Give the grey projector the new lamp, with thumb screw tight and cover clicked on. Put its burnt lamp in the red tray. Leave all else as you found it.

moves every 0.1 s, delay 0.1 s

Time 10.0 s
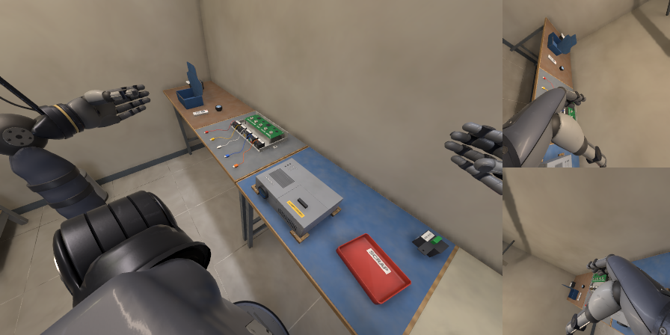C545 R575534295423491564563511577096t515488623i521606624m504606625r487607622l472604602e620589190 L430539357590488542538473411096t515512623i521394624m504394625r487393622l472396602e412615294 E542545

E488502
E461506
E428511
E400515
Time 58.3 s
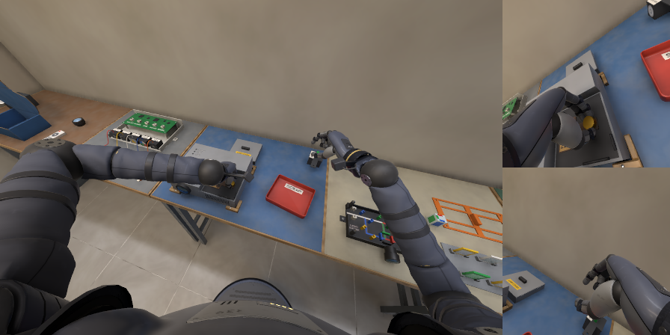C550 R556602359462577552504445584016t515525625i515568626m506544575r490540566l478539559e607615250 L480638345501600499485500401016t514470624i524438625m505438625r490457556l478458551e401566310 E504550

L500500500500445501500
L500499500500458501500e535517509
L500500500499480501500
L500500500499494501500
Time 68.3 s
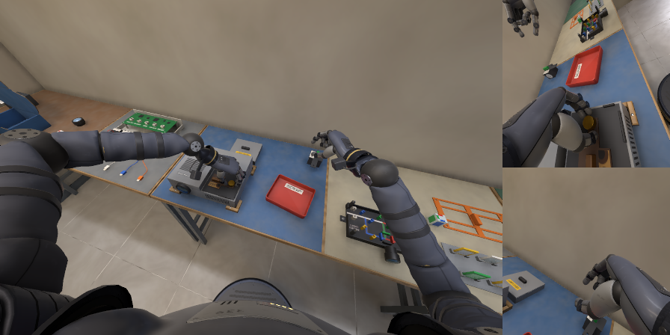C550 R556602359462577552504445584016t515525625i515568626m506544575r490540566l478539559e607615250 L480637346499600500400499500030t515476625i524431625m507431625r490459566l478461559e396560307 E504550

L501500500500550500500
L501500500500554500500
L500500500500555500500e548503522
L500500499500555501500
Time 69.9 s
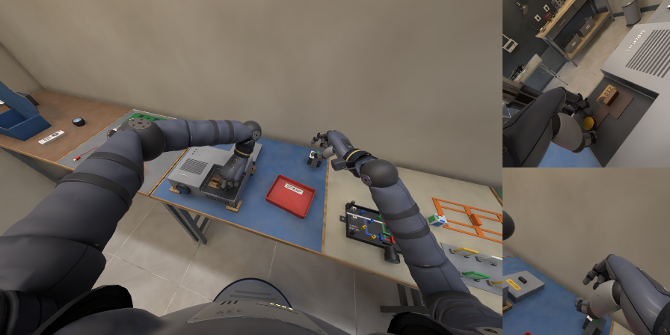C550 R556602359462577552504445584016t515525625i515568626m506544575r490540566l478539559e607615250 L480637345500600500563500578030t515476625i524431625m507431625r490459566l478461559e439562322 E504550

L500500500500498500500i500505500m500504500
L499500500500497500500t500495500i500505500m500504500
L499500500500497500500t500500499m500504500
L500500500500497500500t500498499i499501500m500502500
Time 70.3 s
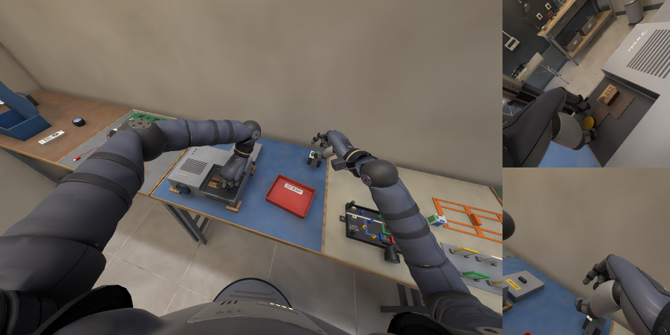C550 R556602359462577552504445584016t515525625i515568626m506544575r490540566l478539559e606615250 L480637345500600500561500580020t515471625i524436625m507435625r490459566l478461559e439563322 E504550

L500500499500493500500t501492498i499502499
L500500500500475500500t502486496i499505498m499503498r500500497l501500498e492503499
L500500500500456500500t502482495i499507498m499506497
L499500500500448500500r500500497l501500497e470506494
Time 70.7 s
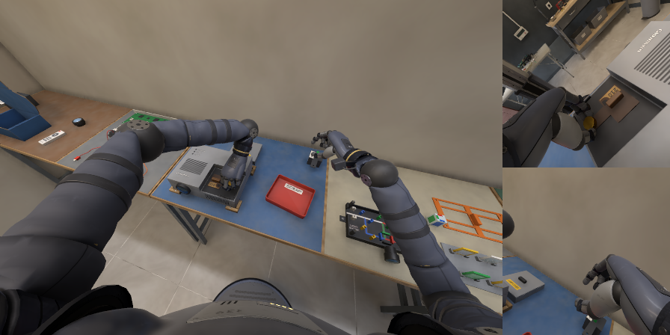C550 R556602359462577552504445584016t515525625i515568626m506544575r490540566l478539559e606615250 L480637345500600500545500590018t514470624i524437625m506437625r490459565l479461559e437563322 E504550

L499500499500446499500t503485496i498508498r500500497
L499500499501446499500l500500498e455502489
L500500499500446500500r500500497l500500498
L500500499500446500500l500500498
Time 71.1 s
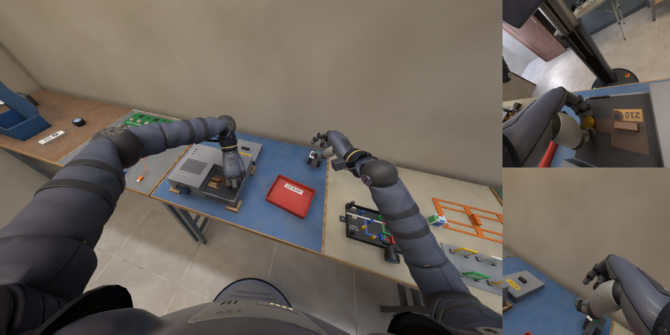C550 R556602359462577552504445584016t515525625i515568626m506544575r490540566l478539559e606615249 L480637346500600500476500597017t513469624i524437625m506437624r490460562l479461556e422566319 E504550

L500500499500446499500r500499497l500499498e452498479
L500500499501446499500
L500500499501448500500r500499498l500499498e463487480
L500500500500457499500e474480486
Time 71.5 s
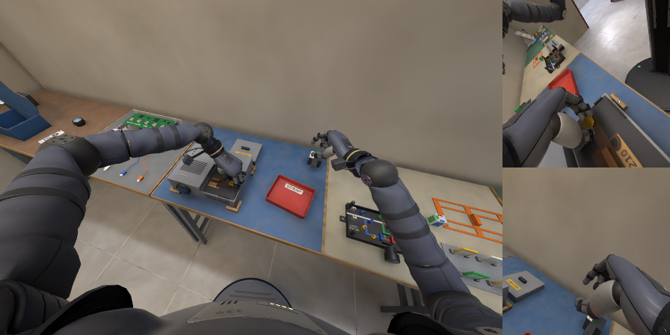C550 R556602359462577552504445584016t515525625i515568626m506544575r490540566l478539559e607615250 L480637346499600500408499539017t514469624i524437625m506437624r490459558l479460553e402565311 E504550

L500500500500466499500i499508497r499499498l500499498
L500500500500469500500t504488497i499507498m500503499
L500500500500472500500t503490497i499506498m500502499
L500500500501475500500r500499499e505472504
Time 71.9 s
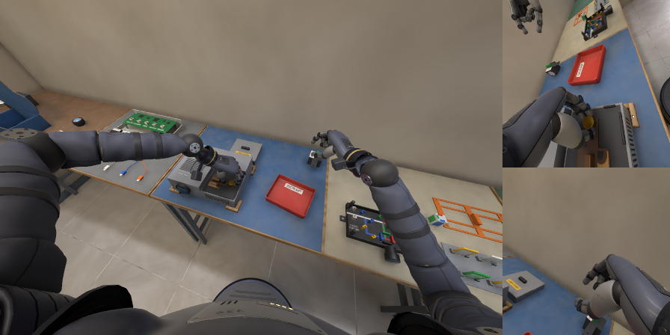C550 R556602359462577552504445584016t515525625i515568626m506544575r490540566l478539559e607615250 L480637346500600500401500488017t514469624i524437625m506437624r490458556l478459551e394556307 E504550

L501500500500478500500
L501500500499479500500r500499500
L501500500500479500500t503489497m500503499
Re500501500 L500500499500475500500t504486497i499507498m500504499e493520495
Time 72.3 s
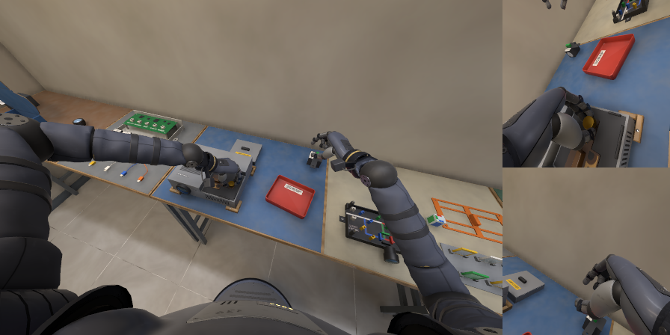C550 R556603359462577552504445584016t515525625i515568626m506544575r490540566l478539559e606615249 L480638345500600500413500450017t514469624i524437625m506437624r490457556l478458551e395550307 E504550

L500500500500467500500t504485496i499508498m500505499
L501500500500461500500
L501500501500454500500i498509497e513526507
L500500501500449501500
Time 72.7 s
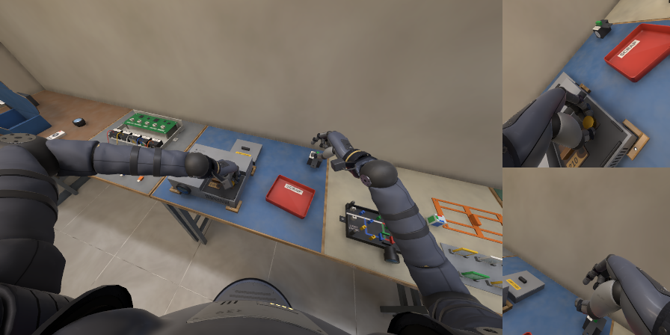C550 R556603359462577552504445584016t515525625i515568626m506544575r490540566l478539559e606615249 L480638345500600500445500417017t514469624i524437625m506437625r490457556l478458551e394560305 E504550

L500500501500446501500e535521519
L500500501500445501500
L500500501500445501500
L500500501500446501500e544523513
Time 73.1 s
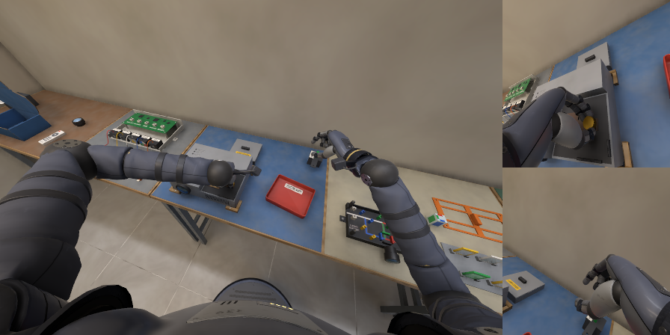C550 R556602359462577552504445584016t515525625i515568626m506544575r490540566l478539559e606615250 L480637345501600500520500402017t514469624i524438625m506438625r490457556l478458551e406569312 E504550

L500500500500461501500
L500500500500483501500
L499500500499496501500
hold
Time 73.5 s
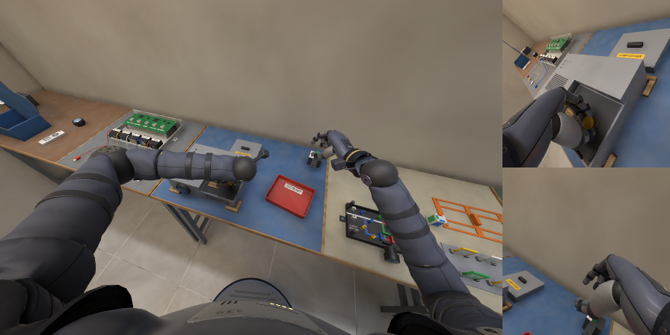C550 R556602359462577552504445584016t515525625i515568626m506544575r490540566l478539559e606615250 L480637345501600501568500427017t513469624i523438625m506437625r490457556l478458551e419576315 E504550

Lt504486496i499507498m500504498
Lt502494498i500503499m500502499
L499500500500502500500t499500500i500499500m500499500
L499500501500518500500t500502500i500498500m500498500
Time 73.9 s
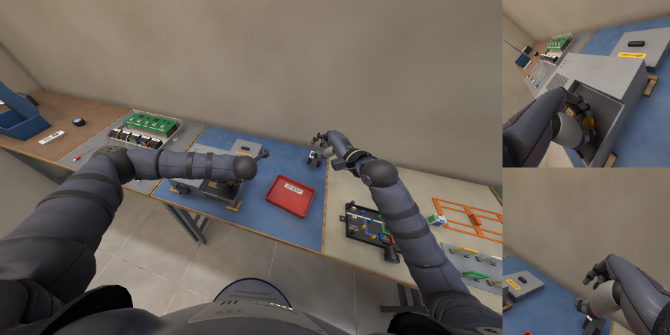C550 R556602359462577552504445584016t515525625i515568626m506544575r490540566l478539559e606615250 L480637345500600500568500427017t514469624i524437625m506438625r490457556l478458551e419576316 E504550

L500500501500539500500t500503500i500497500m500497500e471482494
L499500500500551500500t500503500i500496500m500496500
L499500499500554500500t500504500i500496500m500496500r500501502l500501501e456479483
L499500499500555500500t501503500r500501504l501502505
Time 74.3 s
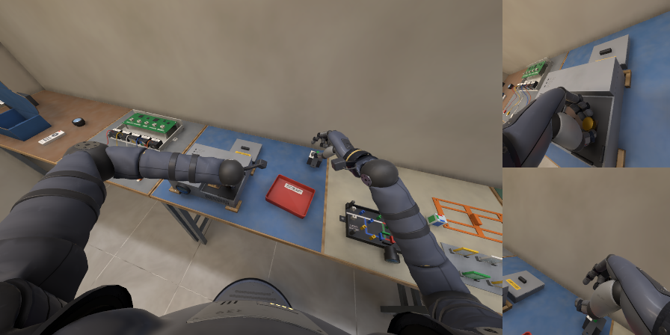C550 R556602359462577552504445584016t515525625i515568626m506544575r490540566l478539559e606615250 L480637346500600500526500403024t514474624i524434625m506434625r490457556l478458551e408570313 E504550

L500500499500555500500t501502500i500498500m501498500r500503505l500501504e465475482
L500500499499551500500t501500500m501499501r500502506l500501503
L500499500499545499500r500500504l500500502
L500500500500540499500r500499504
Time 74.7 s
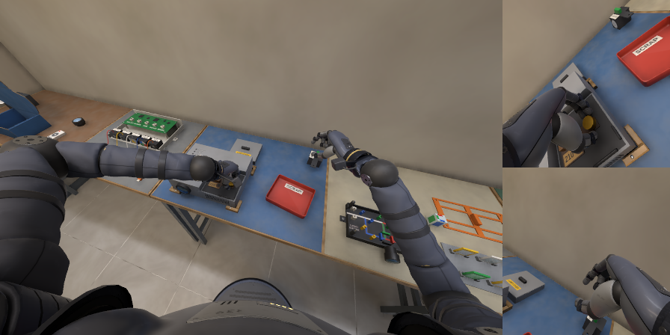C550 R556602359462577552504445584016t515525625i515568626m506544575r490540566l478539559e607615250 L480637345499600500448499415030t514476624i524431625m506431625r490460561l478460555e395560306 E504550

Re499500500 L500499500500532499500r500500502l501500502e505470505
L500499500500523499500r500500502
L500499501500519500500r500501501l500500502
L499500501500519500500l500500502e506493504
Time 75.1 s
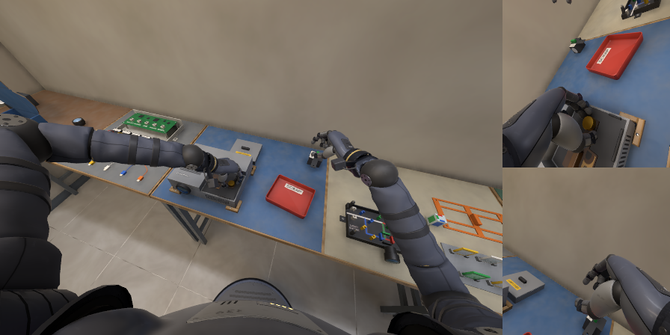C550 R556602359462577552504445584016t515525625i515568626m506544575r490540566l478539559e606615250 L480637345500600500414500449030t515476624i524431625m507431626r490459565l479460557e395549307 E504550

L500499501500519500500e498513499
L500501499500522500500e493530495
Re502500500 L499501499500529500500e495540495
L499499500500533500500e502540498
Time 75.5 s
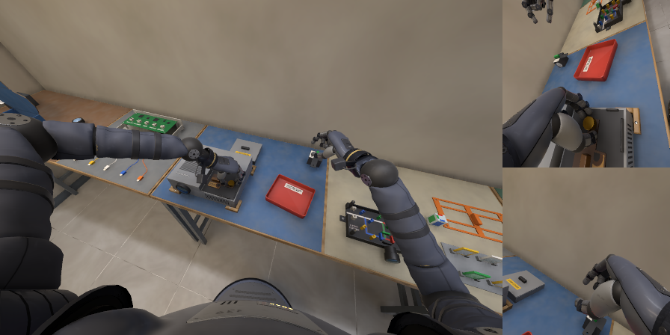C550 R556602359462577552504445584016t515525625i515568626m506544575r490540566l478539559e606615250 L480637346499600500403499477030t515476624i524431625m507431626r490460566l478460559e395552308 E504550

L500500500500537499500
L501501500500545500500
L501500500500552500500
L501500500500554500500e543504522
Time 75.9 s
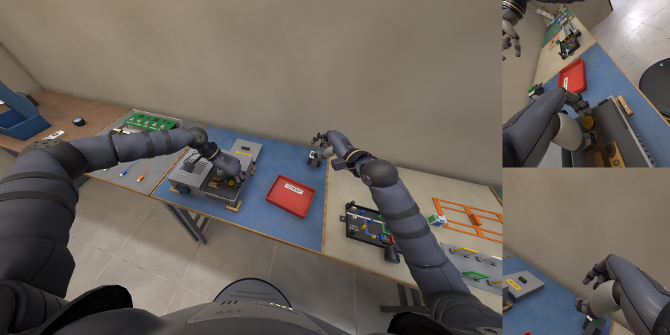C550 R556602359462577552504445584016t515525625i515568626m506544575r490540566l478539559e607615250 L480637346500600500406500534030t515476624i524431625m507431626r490460566l478460559e401566310 E504550

L500500500500555501500
L500499500501555501500
L500500500501555501500e547492515
L499500500501555501500
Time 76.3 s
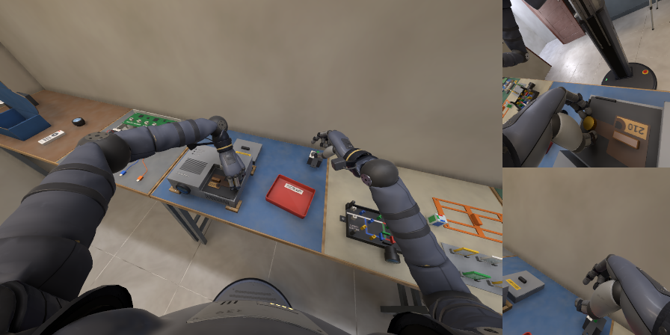C550 R556602359462577552504445584016t515525625i515568626m506544575r490540566l478539559e607615250 L480637345501600500452501588030t515476624i524431625m507431626r490460566l478460559e420568318 E504550

L499499501501555501500e540489510
L499500501501555502500
L499500501501548502500
L499500501501527501500
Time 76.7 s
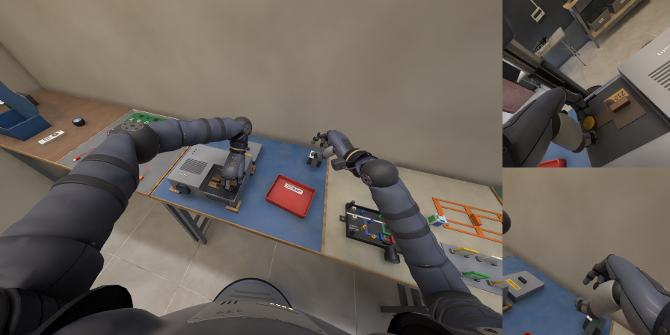C550 R556602359462577552504445584016t515525625i515568626m506544575r490540566l478539559e606615250 L481637345501600499532500595030t515476624i524431625m507431626r490460566l478460559e436564322 E504550

hold
hold
hold
Lt500495500i500504500m500506500
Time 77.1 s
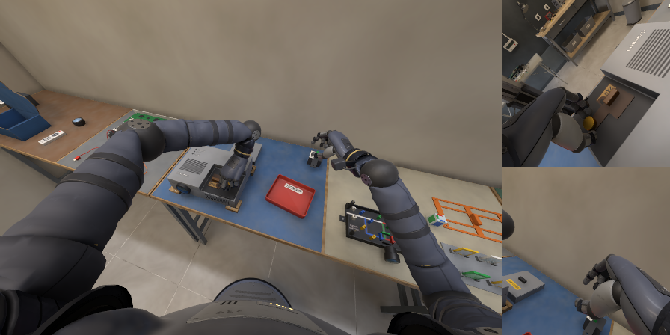C550 R556602359462577552504445584016t515525625i515568626m506544575r490540566l478539559e607615250 L480637345500600500562500578030t515476624i524431625m507431626r490460566l478460559e439563322 E504550

L500500500500499500500
L500500500500498500500t500495500i500504500m500506499
L500500500500497500500t500495500i500504500m500506499
L500500500500496500500t500501500i500504501m500501500
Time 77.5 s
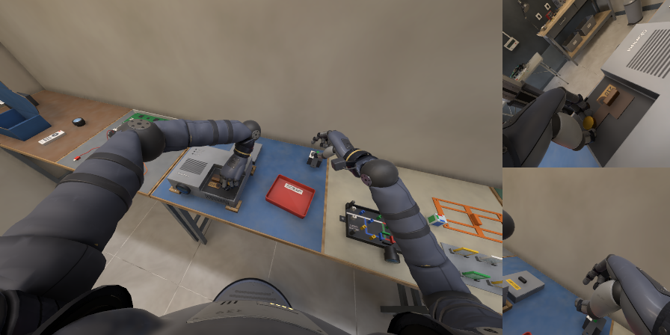C550 R556602359462577552504445584016t515525625i515568626m506544575r490540566l478539559e606615250 L480637346500600500561500579022t515472624i524434625m507436626r490460566l478460559e439563322 E504550

L500500500500492500500t500501500i500504501
L500500500500475500500t500497499i500501500m500502499e492502499
L500500500500457500500t501490498i499503498m499505498r500500499
L499500500500448500500t502486496i499505497m499507497r500500497l501500497e471506495
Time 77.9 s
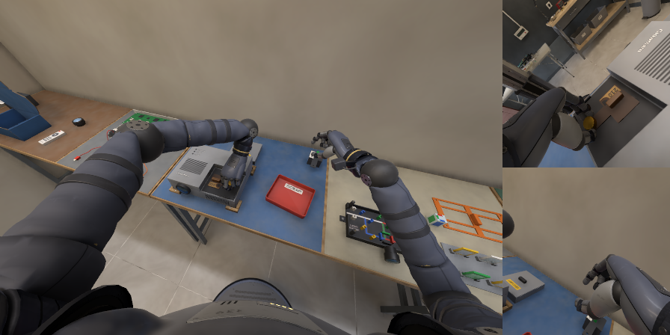C550 R556602359462577552504445584016t515525625i515568626m506544575r490540566l478539559e606615250 L480637345500600500544500590020t514472625i524437626m507437626r490460566l478460559e437564322 E504550

L499500500500446500500t502487497
L499500499500446500500r500500497e457504489
L499499499500446499500t502487496i499506498m500507497r500500497l501500498
L500500499501447499500t503485496i498507498m500508497l500500498e451499482
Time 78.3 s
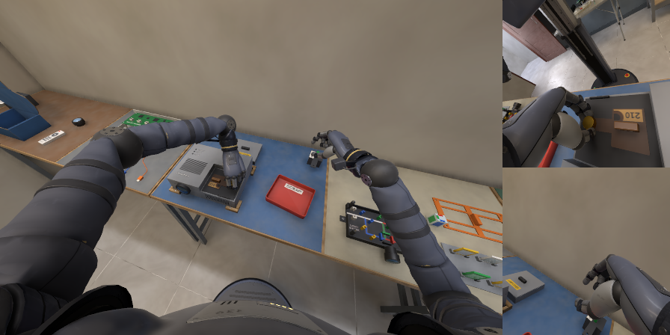C550 R556602359462577552504445584016t515525625i515568626m506544575r490540566l478539559e607615250 L480637345499600500466500594017t514470624i524437625m506437625r490460563l479460556e422566319 E504550

L500500500501447500500t503484495r500500497l500500498
L500499500500446500500r500499497l500500498e456492478
L500500499500448499500l500499498
L500499499500456499500e472483484
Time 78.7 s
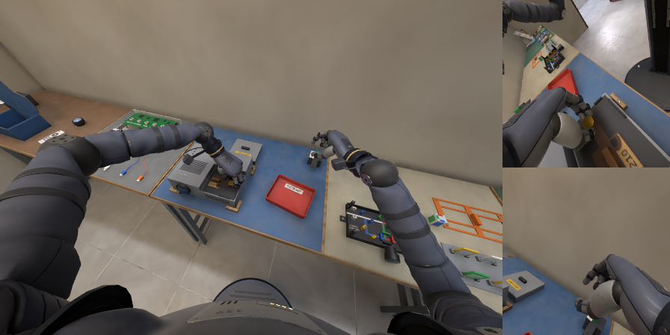C550 R556602359462577552504445584016t515525625i515568626m506544575r490540566l478539559e607615250 L480637346499600500408499539017t514469624i524437625m506437625r490460559l479460554e403564311 E504550

L500499500501465499500i499508498r500499498l500499498e485479492
L500500500501470500500
L500500500500472500500e498477500
L500500500500475500500m500509497r499499499l500499499e503474503
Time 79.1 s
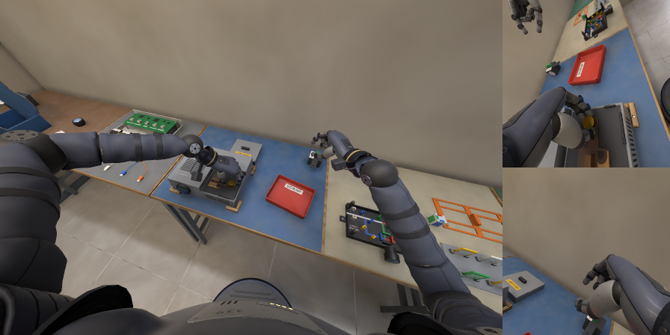C550 R556602359462577552504445584016t515525625i515568626m506544575r490540566l478539559e607615250 L480637346500600500401500483017t514469624i524437625m506438625r490459557l478459552e394557306 E504550

L500500500500477500500
L501500499499478500500
L500500499499478500500r500498499e495510497
L500500499500473500500
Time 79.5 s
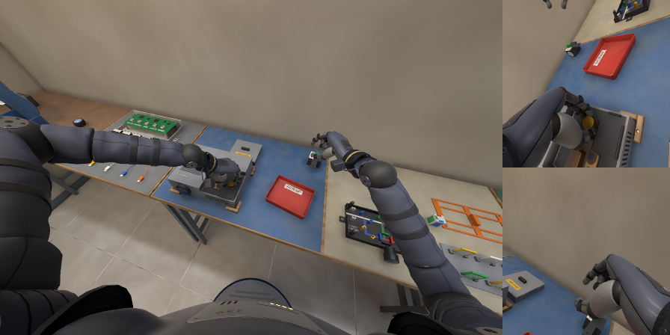C550 R556603359462577552504445584016t515525625i515568626m506544575r490540566l478539559e606615249 L480638345500600500414500450017t514469624i524438625m506438625r490458556l478458551e394551307 E504550

L500500500500465500500
L500500500500459500500
L500500500500453500500e515524508
L500500500500448501500
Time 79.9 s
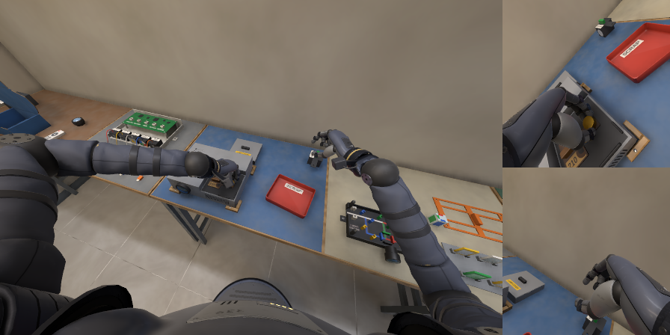C550 R556601359462577552504445584016t515525625i515568626m506544575r490540566l478539559e607615250 L480636345500600500448500415017t514469624i524438625m506438626r490457555l478458551e394560305 E504550

L500500501500446501500e536521519
L500500501500445501500
L500500500500445501500e545522517
L500500500500448501500
